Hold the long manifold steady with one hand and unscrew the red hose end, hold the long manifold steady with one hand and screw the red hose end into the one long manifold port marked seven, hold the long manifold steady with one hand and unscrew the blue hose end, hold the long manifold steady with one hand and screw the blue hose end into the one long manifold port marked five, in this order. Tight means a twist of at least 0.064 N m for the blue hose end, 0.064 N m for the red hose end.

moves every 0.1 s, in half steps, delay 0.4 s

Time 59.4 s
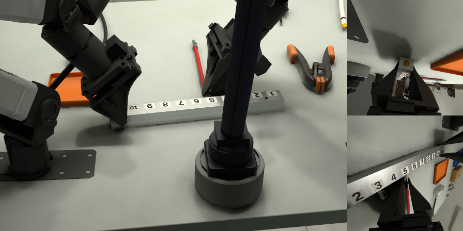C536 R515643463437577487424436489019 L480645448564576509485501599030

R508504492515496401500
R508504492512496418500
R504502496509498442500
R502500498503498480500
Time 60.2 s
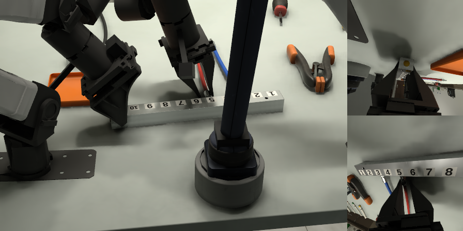C536 R515645463531595501406530484018 L480645448564576509485501599030

R494494504487500609496
R498492504487500609500
R500492504489500600500
R502492504492502580500
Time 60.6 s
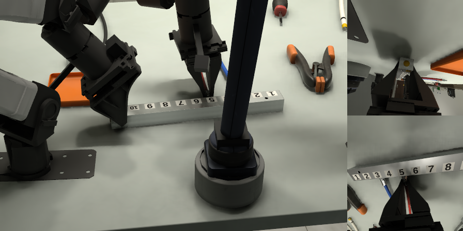C536 R516644463503600496401502485010 L480645448564576509485501599030

R502494504495504558500
R504496504498502534500
hold
hold
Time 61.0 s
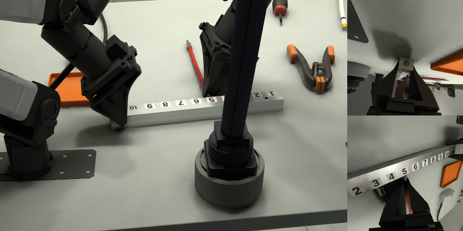C536 R515644463445582488418443489010 L480645448564576509485501599030

hold
hold
R500498502505500486510
R500498500507498470508
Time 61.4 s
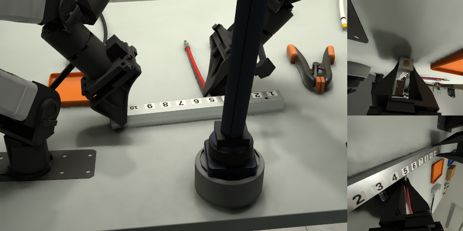C536 R515643463429570487431428491010 L480645448564576509485501599030

R502500500511500442500
R500504498512498422500
R500508494513496402500
R502512494515496393500
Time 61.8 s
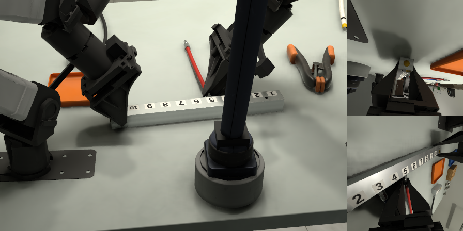C536 R515643463432572487428431490020 L480644448564576509485501599030

R504510492515496393500
R506506492515496401500
R506502494512496418500
R506500494509498442500
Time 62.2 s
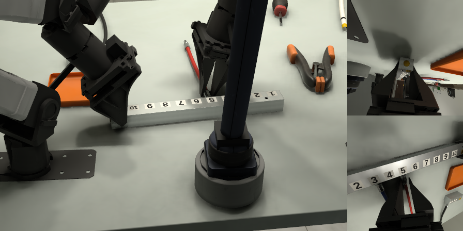C536 R514644463471595492406470486018 L480645448564576509485501599030

R500498498503500480500
R498496500495500516489
R494496500492500550500
R494496500488502578500
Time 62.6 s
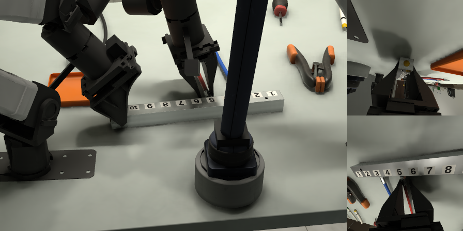C536 R515645463521598500404521484018 L480644448564576509485501599030

R492496502487502600500
R494492504487502609500
R498492502487500607496
R502492502489500600500
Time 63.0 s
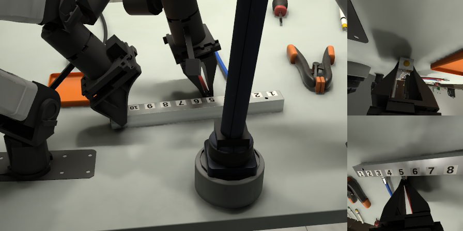C536 R516644463517599498403516485010 L480644448564576509485501599030

R502492502492502582500
R504494502495502556500
R502496502501500520500
R502498500505498484510
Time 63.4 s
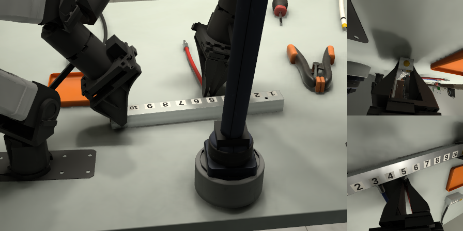C536 R515644463457590490411456488010 L480645448564576509485501599030

R502502500508498450508
R500504500512498424500
R498508496515496405500
R502508494515496393500
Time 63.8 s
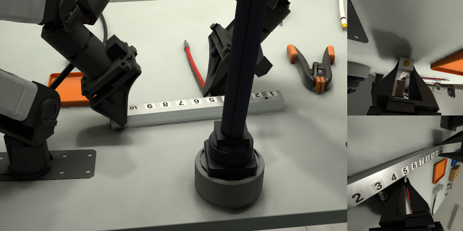C536 R514643463433573487427432490010 L480644448564576509485501599030

R506508492515496393500
R506506492515496399500
R508504492512496418500
R506502494509498442500
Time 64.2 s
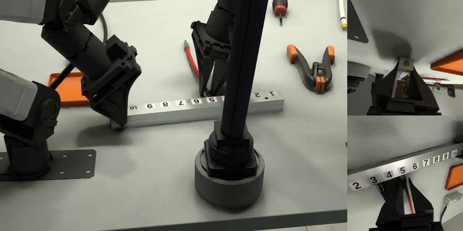C536 R514644463471595492406470486018 L480644448564576509485501599030

R502498498503498482500
R498496502497500516489
R496496500492502550500
R490498502488504580500
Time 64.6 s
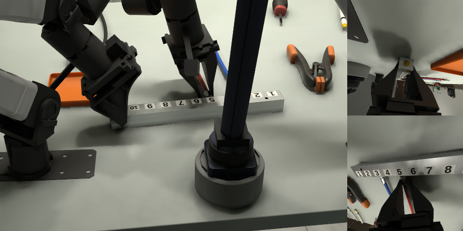C536 R515645463526597500405525484018 L480644448564576509485501599030

R492496502487502600500
R494494504487500609500
R498492504487500607496
R500492504489500598500
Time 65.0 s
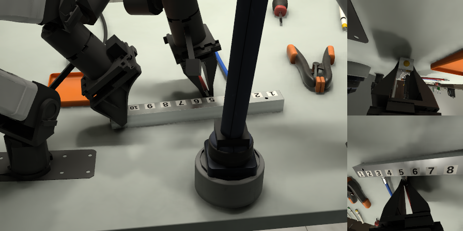C536 R516644463516599498402516485010 L480644448564576509485501599030

R502494504492502580500
R502494504495502556500
R502496502501500520500
R500500500505498484510
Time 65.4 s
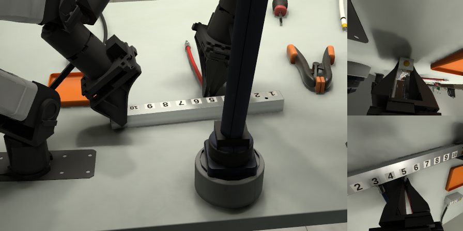C536 R515644463456589490411455487010 L480645448564576509485501599030

R500502502510500450508
R500504500512498424500
R498506496515498405500
R504510494515496395500
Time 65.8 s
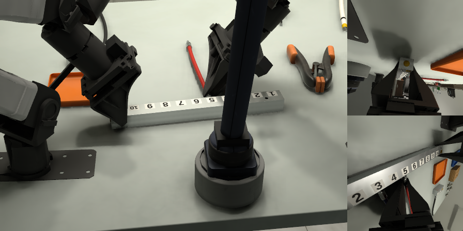C536 R514643463434574487427432490012 L480644448564576509485501599030

R506508492515496395500
R508506492515496401500
R506502494512496418500
R506502496509498442500
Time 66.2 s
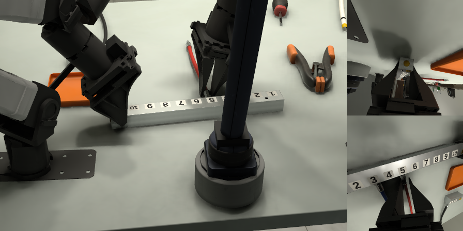C536 R514644463471596493406470486018 L480644448564576509485501599030

R502498498503500480500
R498496500495500516489
R496496500492502550500
R498494500488502576500
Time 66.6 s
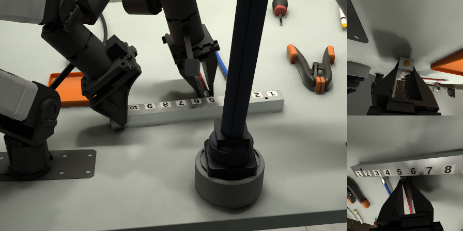C536 R515645463525597501405525484018 L480644448564576509485501599030

R492494502487502600500
R494492502487500607500
R498492502487500607496
R500492502489502600500
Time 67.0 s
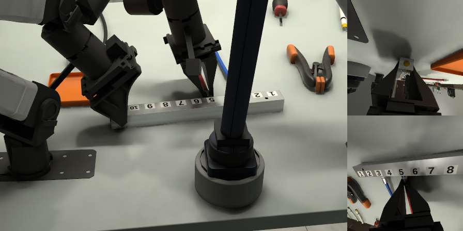C536 R516644463516599498402515485010 L480644448564576509485501599030

R502492502492502580500
R502494502495502558500
R504496504498502532500
hold
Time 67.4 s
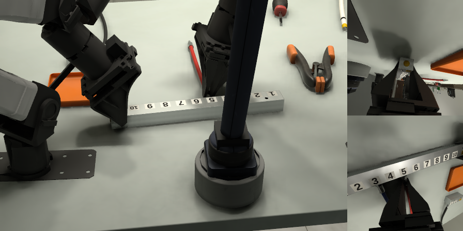C536 R515644463456589490412455488010 L480645448564576509485501599030

R502498502502500506500
hold
hold
R500498502505500486510
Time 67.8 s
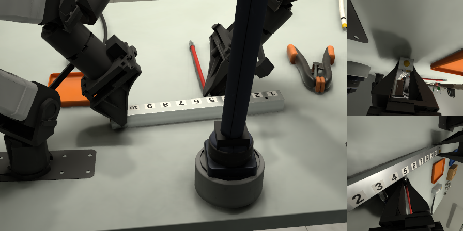C536 R515643463430570487430429491010 L480645448564576509485501599030

R500498500508498468508
R500500500511498444500
R498504498512496424500
R498508496513496404500
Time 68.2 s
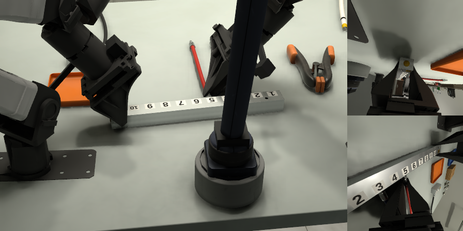C536 R515643463429570487431428491012 L480644448564576509485501599030

R502510494513496393500
R504506492515496393500
R506504490515496401500
R506502490512496418500
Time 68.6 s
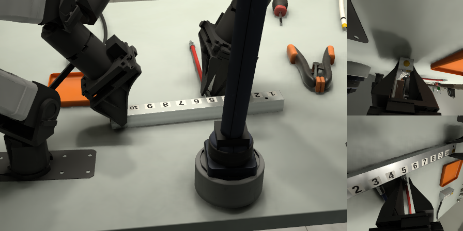C536 R514644463457590491411456487018 L480644448564576509485501599030

R506502492509498442500
R502498496503500480500
R500496500495500516489
R496496500490502550500
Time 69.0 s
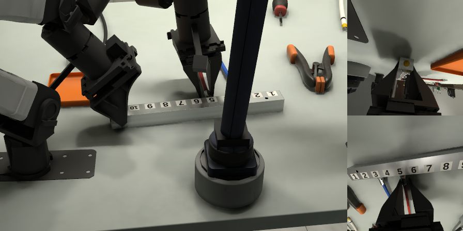C536 R515645463516599499402515484018 L480644448564576509485501599030

R498494502488502578500
R498492504487504598500
R500492504487502607500
R502492502487502606500
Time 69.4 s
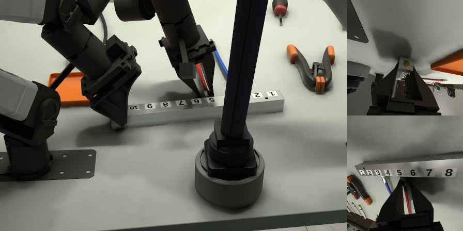C536 R516645463525597500405525483018 L480644448564576509485501599030

R502494498487500598500
R502494500490502578500
R502496500493502558496
R504498500496502534500
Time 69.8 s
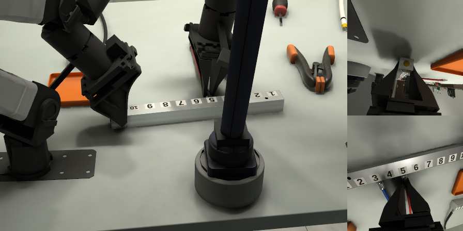C536 R515644464470595492406469487010 L480645448564576509485501599030

R504498500499502516504
hold
R502500500
hold
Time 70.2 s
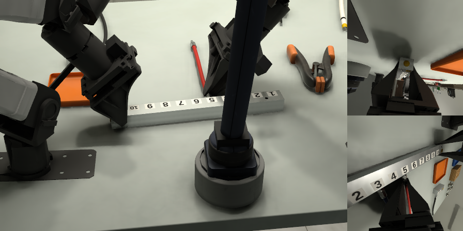C536 R515643464432572487429431490010 L480645448564576509485501599030

hold
R500498498503498486510
R500498496508496468508
R498500498509498444500
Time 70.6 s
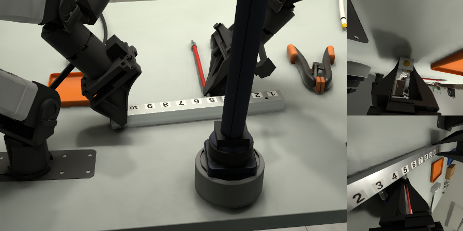C536 R515643464429569488431428491010 L480644448564576509485501599030

R498506496512498424500
R500512494513498404500
R504512492513496393500
R504508494515496391500
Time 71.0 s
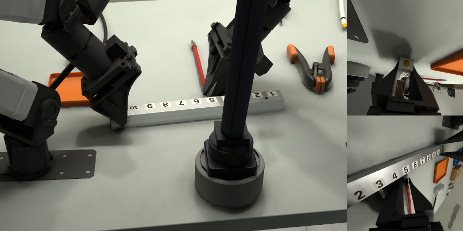C536 R515643463437577489424436489018 L480645448564576509485501599030

R506504494515496401500
R506502494512496418500
R506502494509496440482
R502502496506498464500
